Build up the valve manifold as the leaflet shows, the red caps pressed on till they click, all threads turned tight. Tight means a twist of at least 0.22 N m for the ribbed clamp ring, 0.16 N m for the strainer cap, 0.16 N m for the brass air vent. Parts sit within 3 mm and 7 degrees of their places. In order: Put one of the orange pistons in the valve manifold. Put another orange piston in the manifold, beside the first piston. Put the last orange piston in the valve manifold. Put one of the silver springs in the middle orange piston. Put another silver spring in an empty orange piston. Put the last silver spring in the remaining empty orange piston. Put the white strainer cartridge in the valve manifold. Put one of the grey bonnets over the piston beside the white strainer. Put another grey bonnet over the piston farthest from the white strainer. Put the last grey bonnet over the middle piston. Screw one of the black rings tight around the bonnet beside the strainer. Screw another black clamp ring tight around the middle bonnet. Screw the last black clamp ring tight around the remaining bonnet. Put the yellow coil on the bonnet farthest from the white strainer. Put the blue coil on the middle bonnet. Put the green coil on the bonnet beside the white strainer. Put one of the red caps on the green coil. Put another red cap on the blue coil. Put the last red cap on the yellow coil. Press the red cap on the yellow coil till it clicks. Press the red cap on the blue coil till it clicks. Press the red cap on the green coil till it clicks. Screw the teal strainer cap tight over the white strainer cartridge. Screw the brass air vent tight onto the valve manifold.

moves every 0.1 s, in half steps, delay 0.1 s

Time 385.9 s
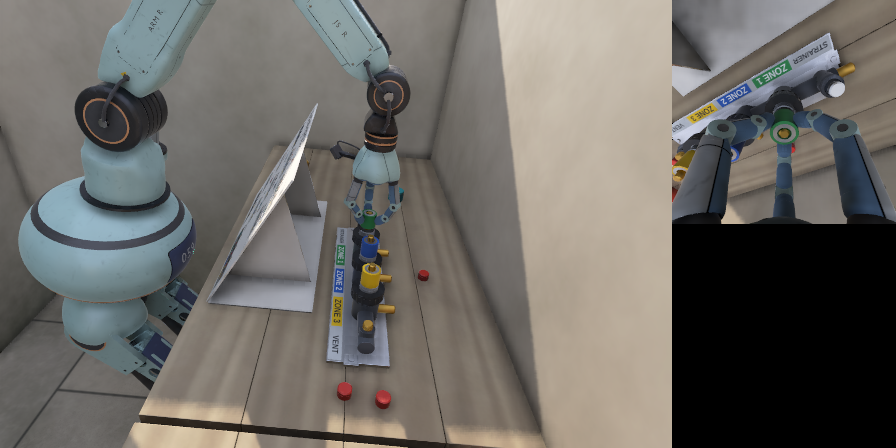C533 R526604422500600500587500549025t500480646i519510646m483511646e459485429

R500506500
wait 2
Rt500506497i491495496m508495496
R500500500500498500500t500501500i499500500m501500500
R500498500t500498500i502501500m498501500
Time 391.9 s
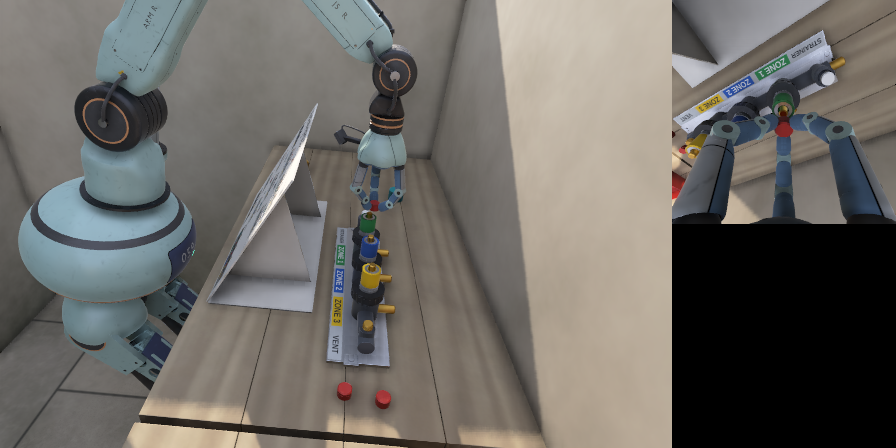C533 R527595422501600500587499549017t500484645i514508645m485508645e456483429

R498502501
hold
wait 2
R500502500
R501506502
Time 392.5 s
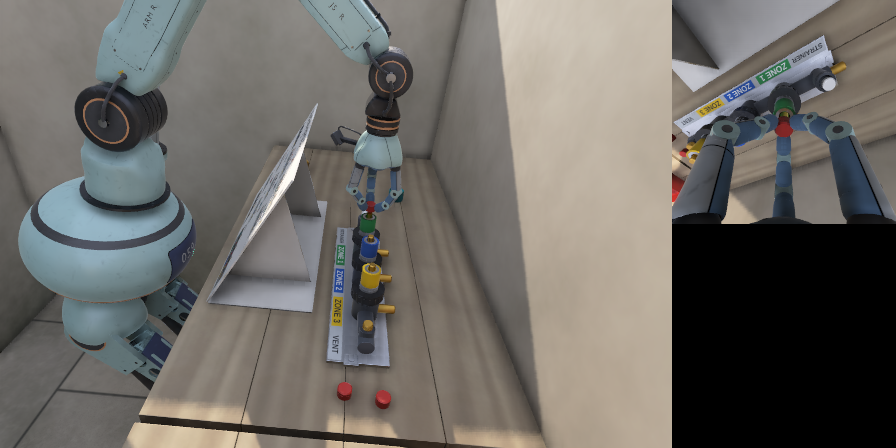C533 R526596422500600500587500549017t500484645i514508645m485508645e455483429

R501514502
R500518500
R500516500
R500510500
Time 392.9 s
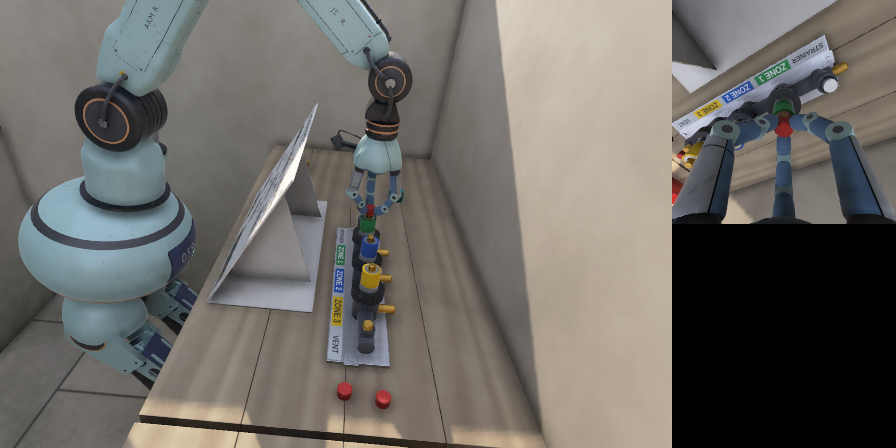C533 R526598422500600500587500549017t500484645i514508645m485508645e457484429

hold
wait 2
Rt500504498i494497497m506497497
R500500500500498500500t500501500i499500500m501500500
Rt500498500i502501500m498501500
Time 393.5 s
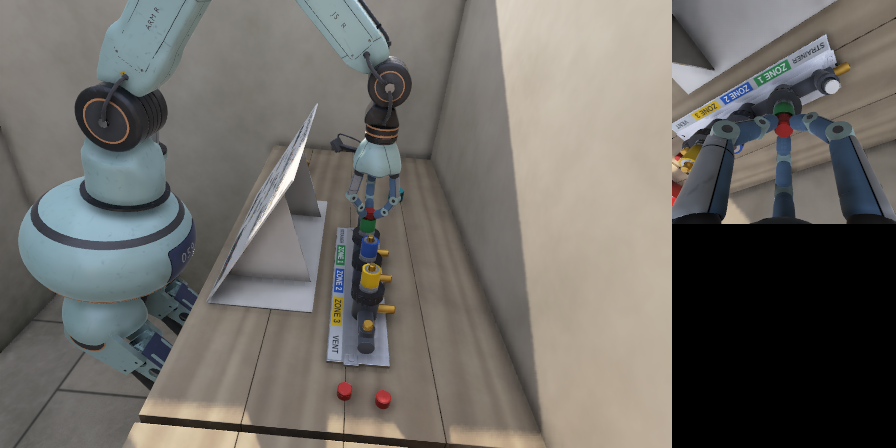C533 R526600422500600500587500549017t500484646i514508645m485508645e457484429

R499494498500498500500t500496500i504502500m496502500
R499474492t500491500i508504500m492504500
R498454479500496500500t500491500i509505500m492505500
R494454459500488500500t500493501i507504501m494504501
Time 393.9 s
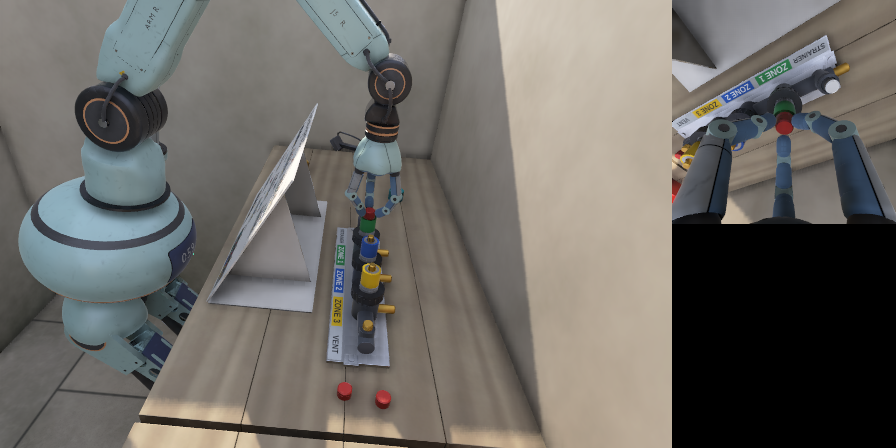C533 R526597421500600500587500550026t500479646i517510645m481510646e456483429

R492466443500482500500
R489480429500476500500
R487488419500474500500
R487496415498472501500
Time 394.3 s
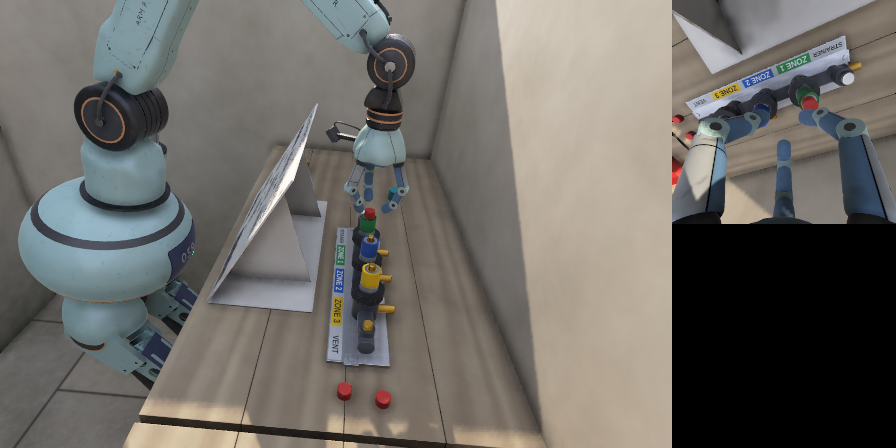C533 R525590410501600500579499561040t500472647i524514646m476514646e452481426

R487504415498472501500
R488512416498472501500
R487516415500472500500
R487522415500472500500
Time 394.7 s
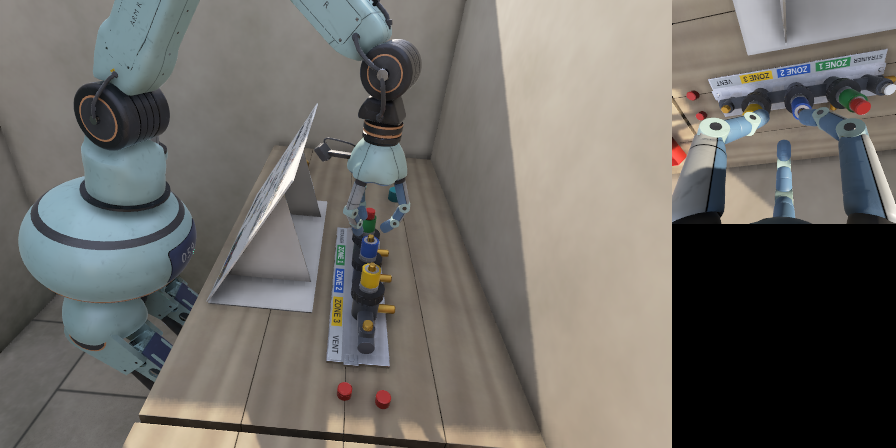C533 R522590391500600500565500576040t500472647i524514646m476514646e453482420

R487530415497472499500
R488538416497472499500
R488546416498472501500
R487552415498472501500
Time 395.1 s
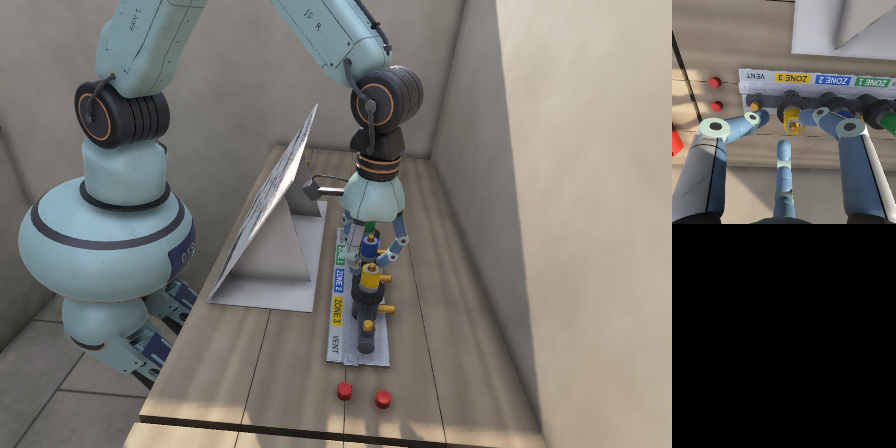C533 R519596373501600500548500588040t500472647i524514646m476514646e457486412

R487556415500472500500
R487558415499472498500
R486560417497472499500
R487556425497474499500
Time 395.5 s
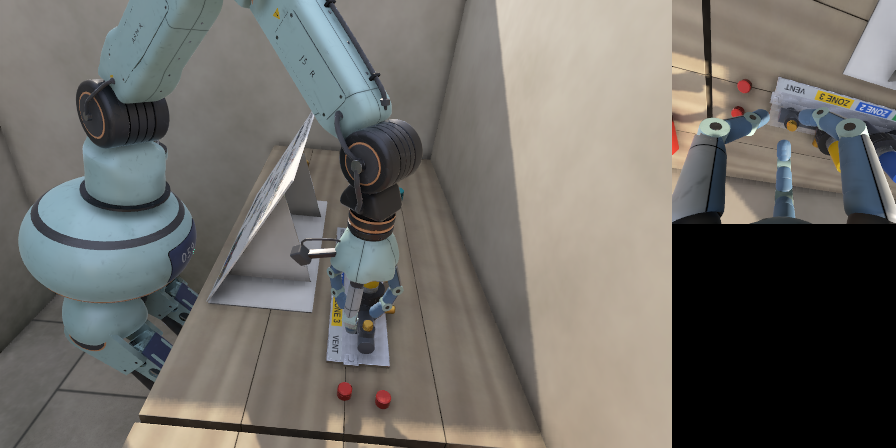C533 R516609354500600501528499596040t500472647i524514646m476514646e462495400

R491552435498478501500
R494544453498486501500
R495536472499492498500
R497520488499496498500
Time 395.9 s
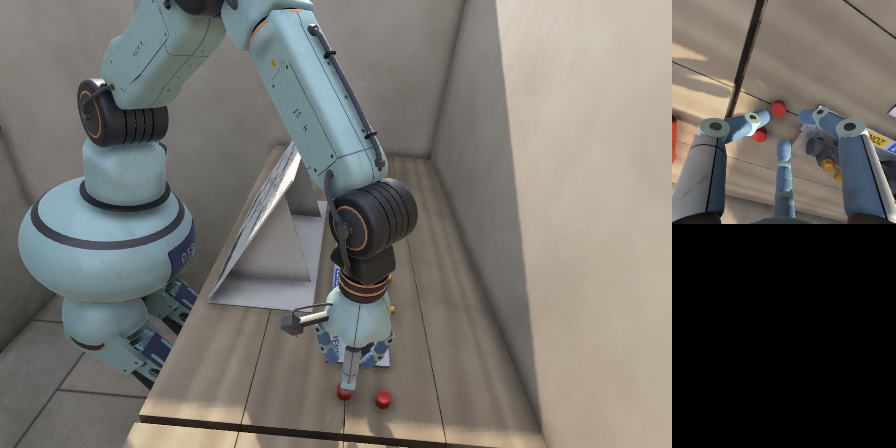C533 R514620340500600500512500599040t500472647i524514646m476514646e466504390

hold
hold
hold
hold
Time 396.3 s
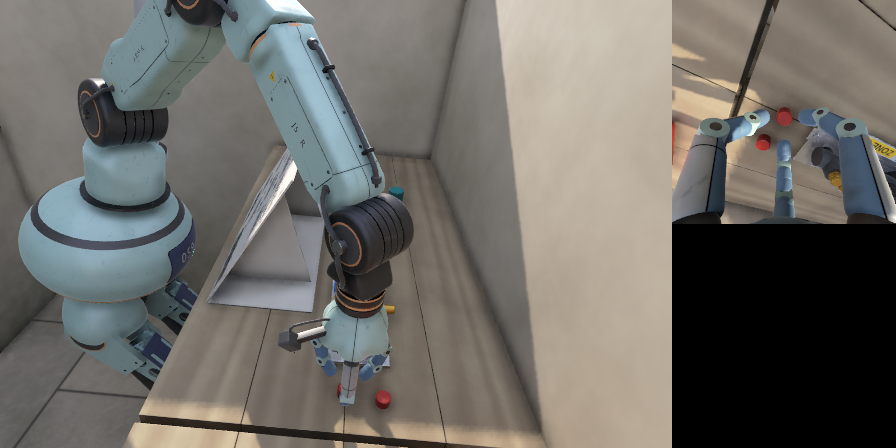C533 R513622338501600500510500599040t500472647i524514646m476514646e466506388

R500512500
R501522502
R501524502
R500520500
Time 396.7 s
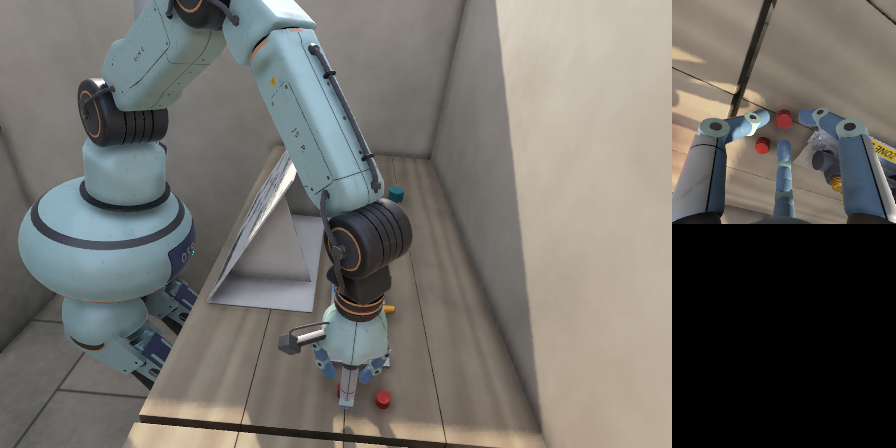C533 R513625338501600500510500599040t500472647i524514646m476514646e467507388

R500512500
R500504500
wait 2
Rt500512500i490494500m510494500
hold
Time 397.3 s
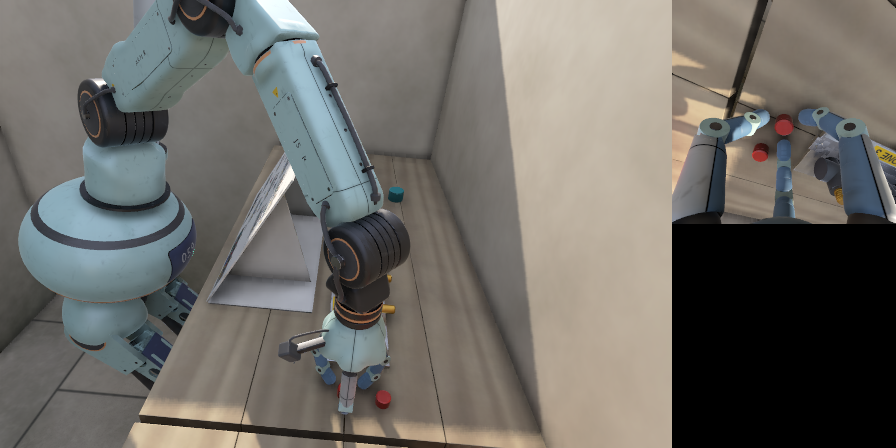C533 R514627338501600500510500599040t500472647i524514646m476514646e468508387

Rt500508500i490494500m510494500
Rt500504498i495497498m505497498
Rt500507497i492495496m508495496
Rt500511495i489494494m511494494
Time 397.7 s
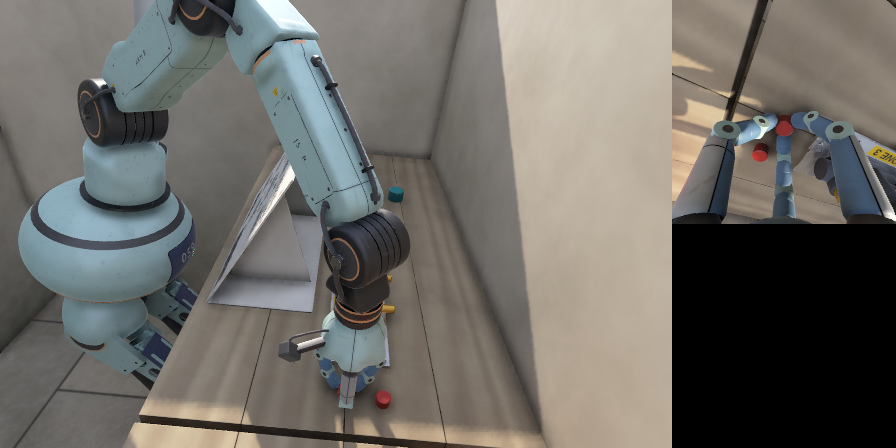C533 R514627338501600500510500599020t500482647i516509647m485508647e467508387

R500490504t500508497i492495496m508496496
R503472512
R505454528
R511442548i492494495
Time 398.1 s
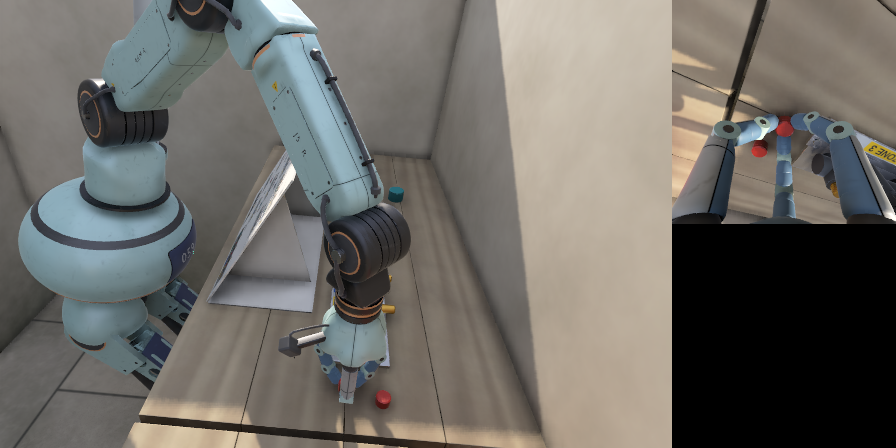C533 R514625340501600500510500599017t500484646i515509646m486508646e467506388

R513434564
R512430573
R515428580
R516430582t500508496i490493495m509495495
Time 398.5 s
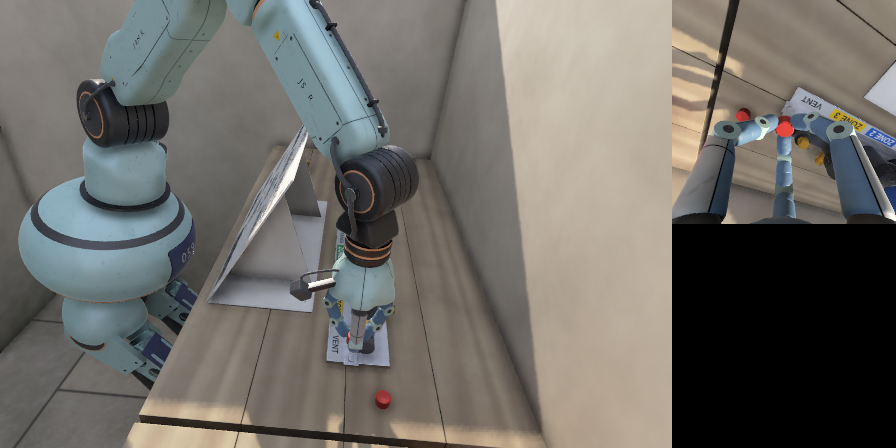C533 R516611352501600499510501599017t500484646i515509646m486508646e463496399

R515436580t500509496i489492494m510494494
R515444580t500510496i488492494m511493494
R515454580
R515470580m510494495
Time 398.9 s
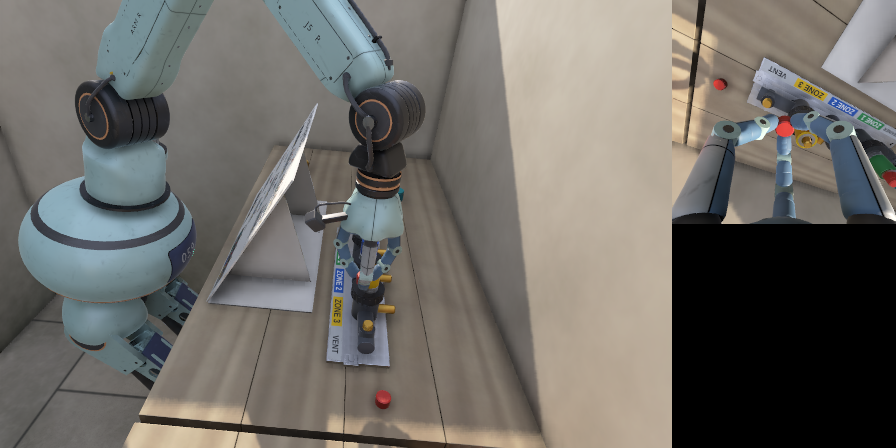C533 R520597370501600499510501599017t500484646i515509646m486508645e457487411

R515486580t500509496i489493495m509495496
R515498580t500507497i492494496m506496497
R514506576
R514510568
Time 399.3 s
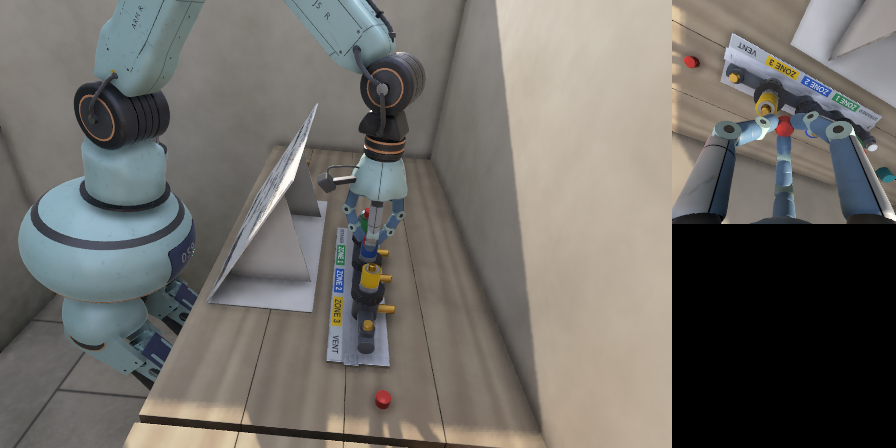C533 R523593388501600499510501599017t500484646i515509646m486508646e455484418

R510514552
R505514535
R503510518
hold
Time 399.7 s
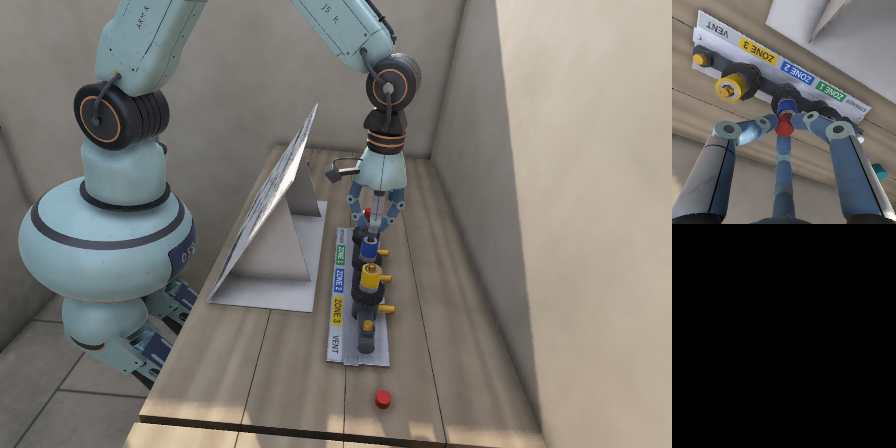C533 R525595399501600499510500599017t500484646i515509646m486508646e456484422

R501500502
hold
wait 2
R500504500
R502508499
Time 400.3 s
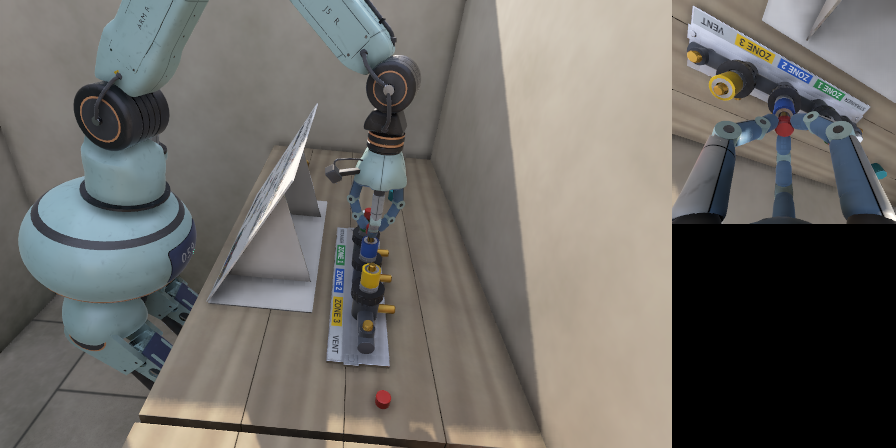C533 R525596400501600500510500599017t500484646i515509646m486508646e456484422

R502512499i493493496m507497497
R500516500
R500516500
R500510500
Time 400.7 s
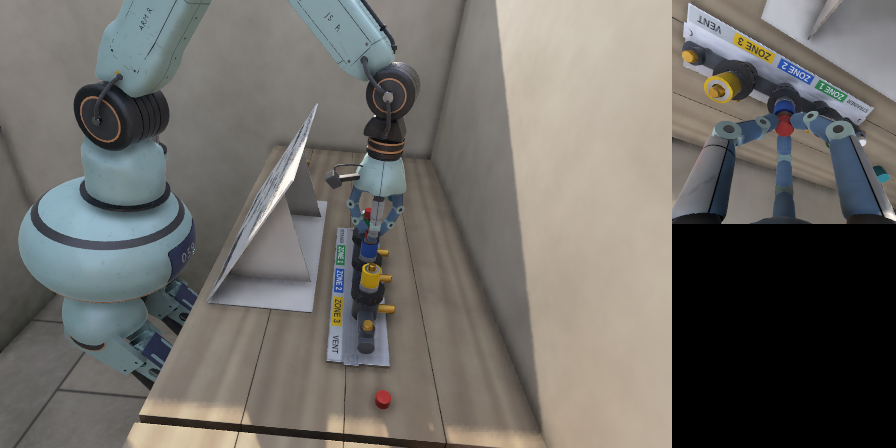C533 R525599400501600500510500599017t500484646i515508646m486508646e457485422

hold
hold
R500500500500498500500t500505498i494495497m504496498
Rt500502499i498498499m501499499
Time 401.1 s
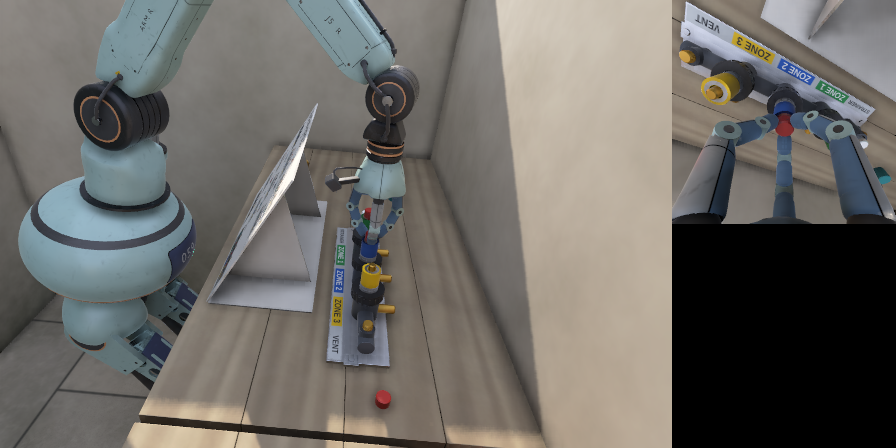C533 R525600400501600500510500599017t500484646i515508646m486509646e458485422

Rt500499500i501501500m499501500
R500496500500498500500t500497500i503502500m497502500
R501478491500500500500t500495500i504502500m496503500
R501460480t500489500i509505500m491505501
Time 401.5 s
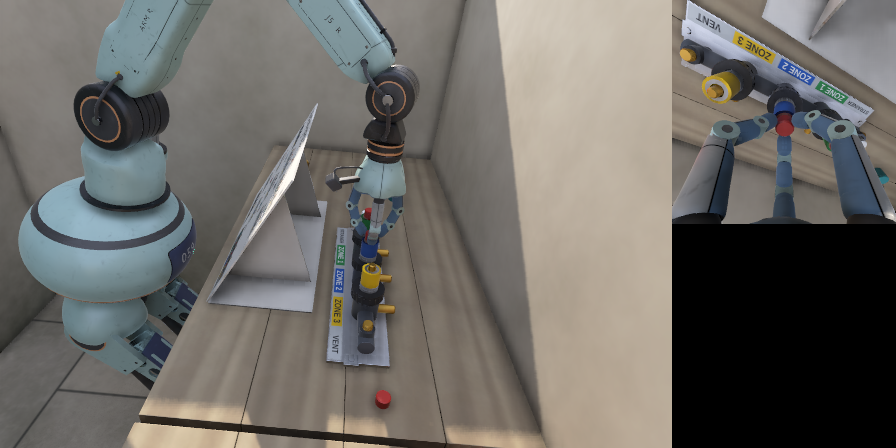C533 R525599400501600500509500600022t500482647i517510646m484510646e458485422

R501462461500502500500t500491500i507504500
R503474443i504503500
R503490428
R504502419m499500500
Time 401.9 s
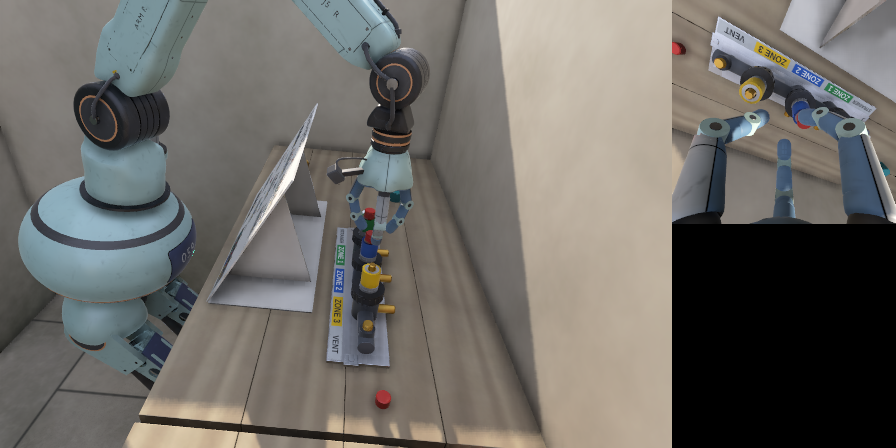C533 R526592390501600500510500599039t500472647i524513646m476514647e456484420

R504512414
R504522414
R503534417
R502544415
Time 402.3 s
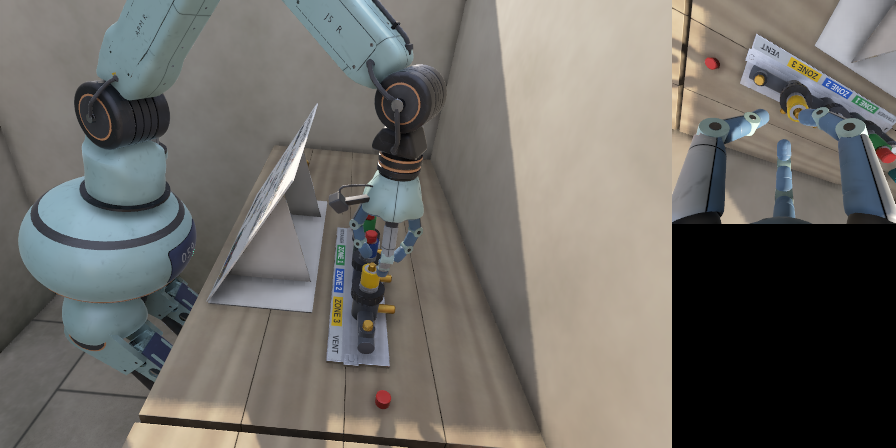C533 R526595372500600500510500599040t500472647i524514646m476514647e460489412

R503550417
R503556417
R502560415
R502560415
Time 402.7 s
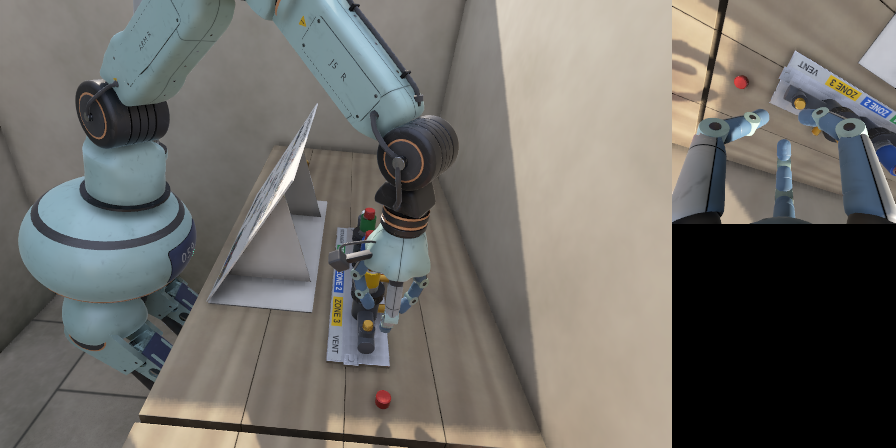C533 R527607354500600500510500599040t500472647i524514646m476514647e466498400

R504558423
R502554436
R502544456
R500536472
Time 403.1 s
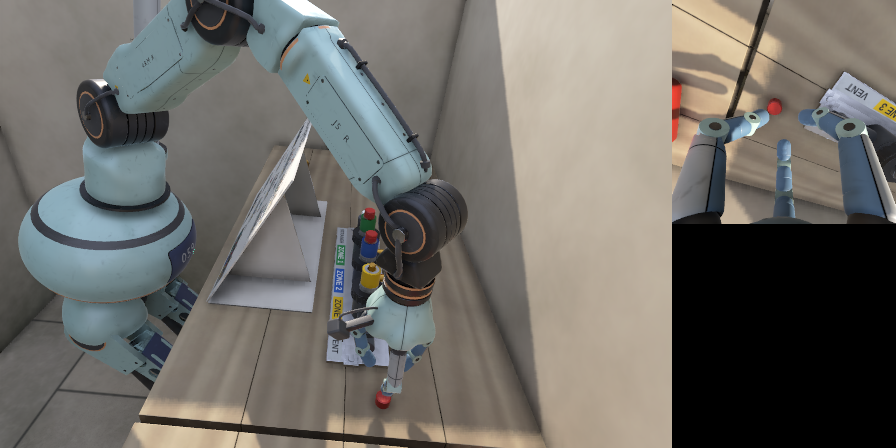C533 R527619338500600500510500600040t500472647i524514646m476514647e471511389

R501520487
R501506497
hold
hold
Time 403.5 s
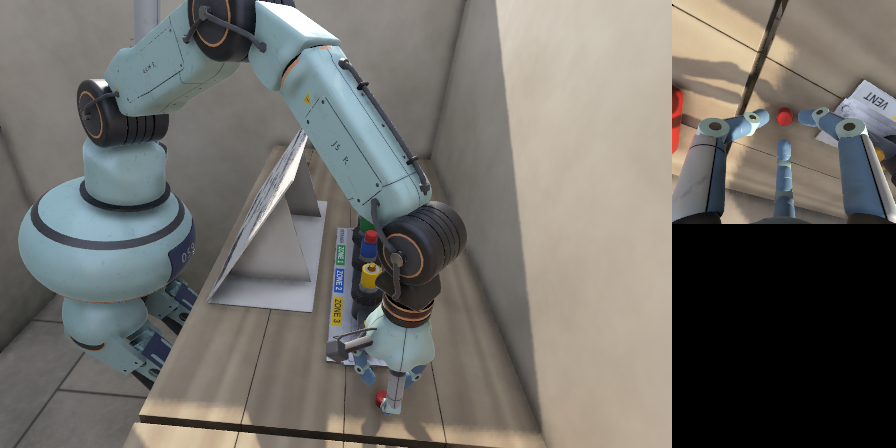C533 R527622336500600500510500599040t500472647i524514646m476514647e472515386

hold
R500510500
R499520503
R499524503
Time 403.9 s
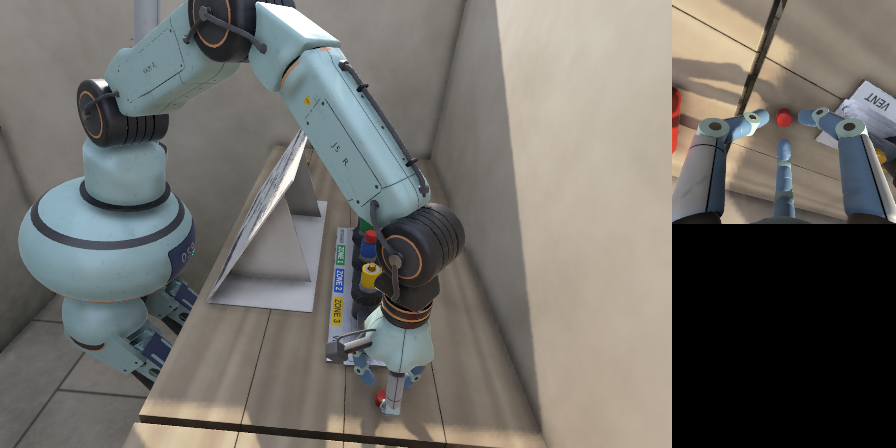C533 R527624336501600500510500599040t500472647i524514646m476514647e472515386

R500522500
hold
R500504500
hold
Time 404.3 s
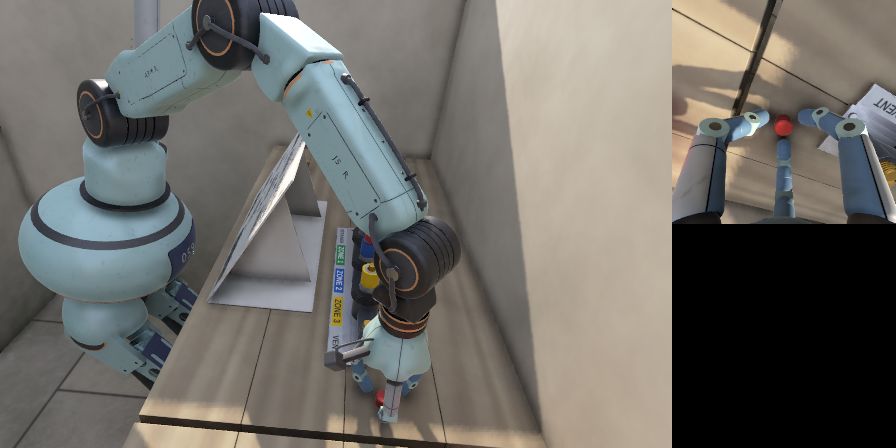C533 R527628336501600500510500599040t500472647i524514646m476514647e473517386

R500500500
Rt500506500i495497500m505497500
Rt500512500i490494500m511494500
Rt500512500i490494500m510494500
Rt500504499i495497498m505497498
Rt500503500i496498500m503498500
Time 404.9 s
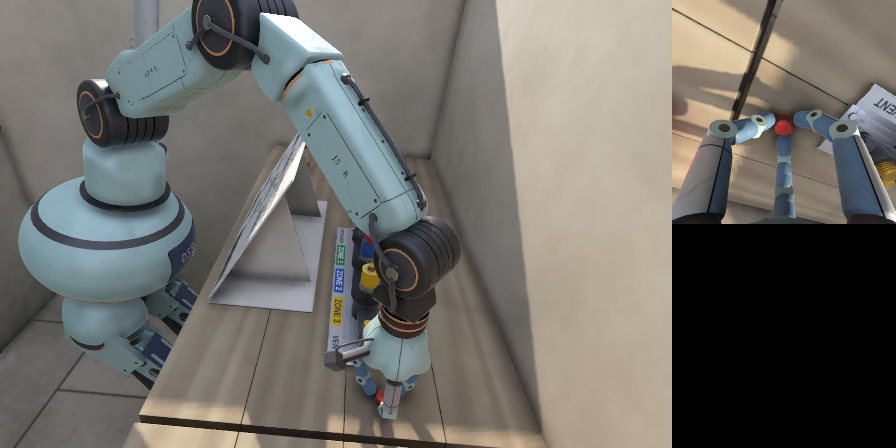C533 R527627336501600500510500599022t500481647i517510647m483510647e473517386

Rt500504498i496498498m505497497
Rt500508497i490495496m510494496
Rt500511495i486492492m515492492
R501498502
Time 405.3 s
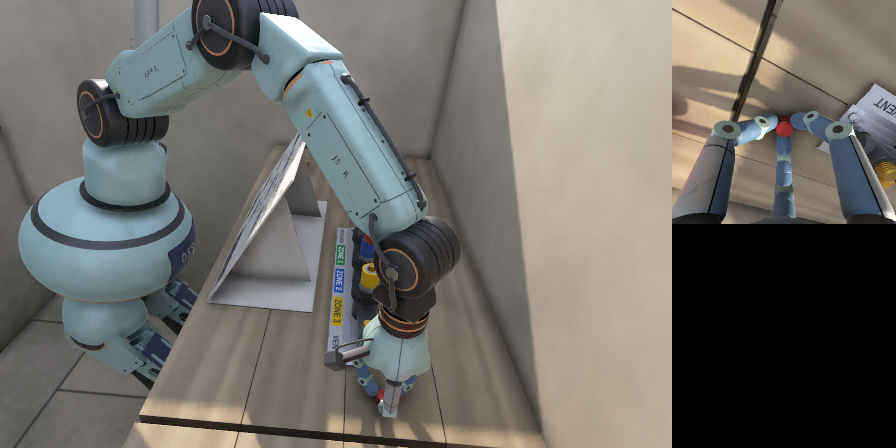C533 R527627336501600500510500599018t500483646i515509646m485508646e473517386

R499482509
R499466518
R497450536
R496442553
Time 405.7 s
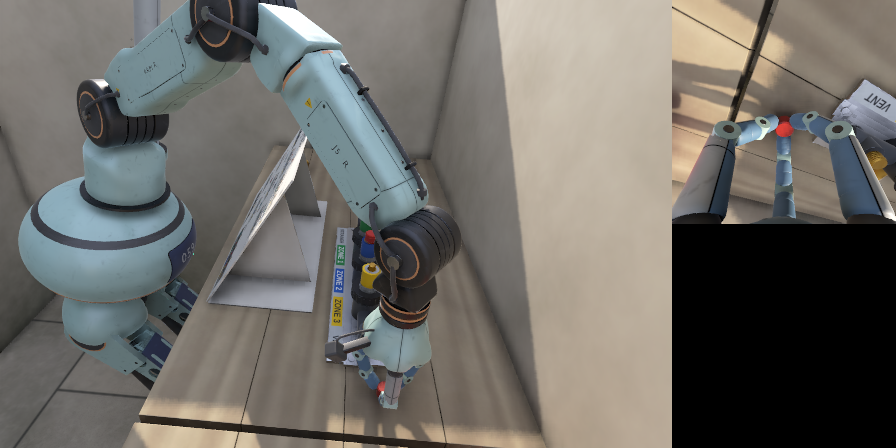C533 R527624338501600500510500600017t500484646i515508646m486508646e472514387

R495436567
R494432576
R493434578
R493438578
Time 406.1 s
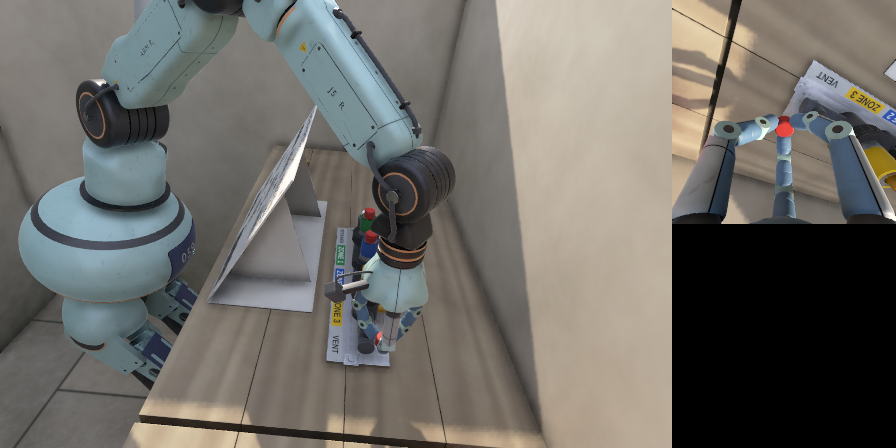C533 R526610351501600499510501599017t500484646i515508646m486508646e468501398

R493442578
R494450576
R494466571
R495480562
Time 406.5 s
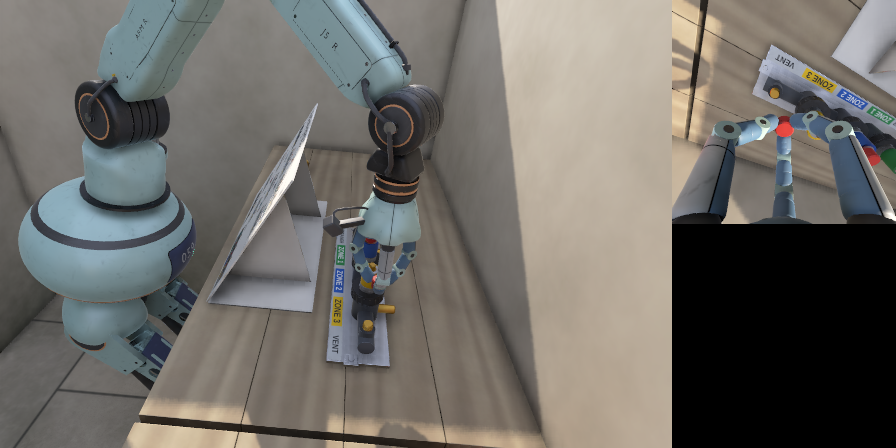C533 R525598368501600499510501599017t500484646i515508646m486508646e461490409

R497494542
R499504524
R500506511
hold
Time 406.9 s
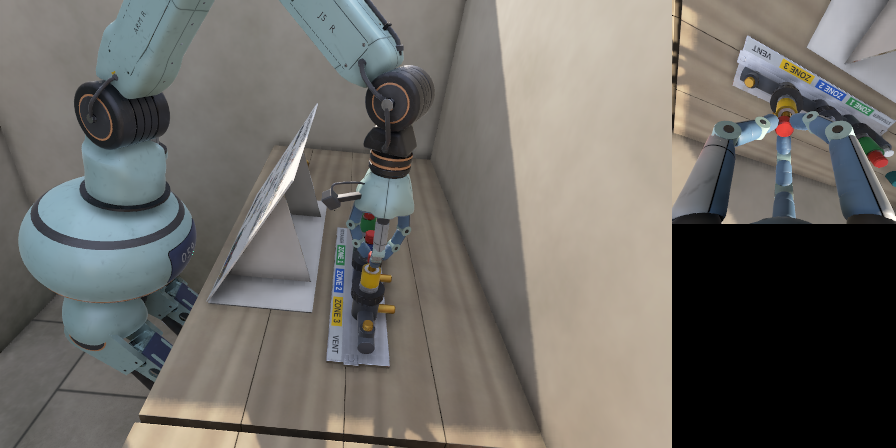C533 R524596378501600499510500599017t500484646i515508646m486508646e458487414

hold
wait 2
R500502500
R500506500t500509496i486494493m514493493
R500514500
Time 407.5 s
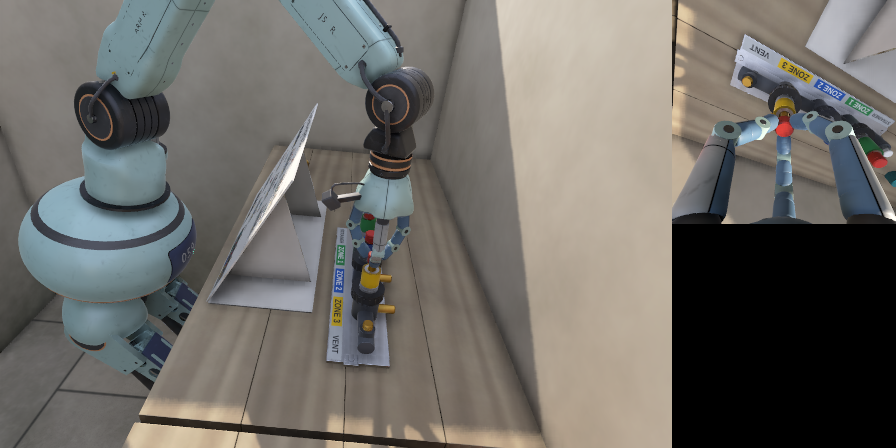C533 R524596379501600500510500599017t500484646i515508646m486508646e458487414

R500518500
R500516500
R500510500
hold
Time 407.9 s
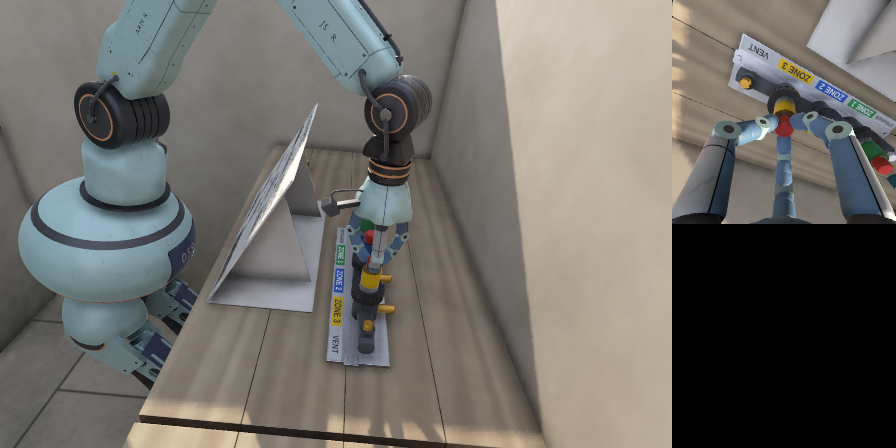C533 R524599379501600500510500599017t500484646i514508646m486508646e460488413

hold
hold
Rt500505498i493497497m507497497
R500500500500498500500t500501500i499500500m501500500
Rt500498500i502501500m498501500
